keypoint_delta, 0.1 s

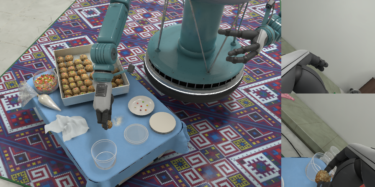R -98 742 588, 5 99 -13, -16 -12 -98, 12, tips 15 29 124, 16 67 125, 6 43 68. L 258 494 687, -100 -2 -3, -3 1 100, 96, tips 15 12 123, 21 -106 124, 4 -106 125. Camera 851, 1 72 70, 100 -2 0

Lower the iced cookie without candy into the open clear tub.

R501501456502499500501501509t500503499i499497499m500500500 L500500500
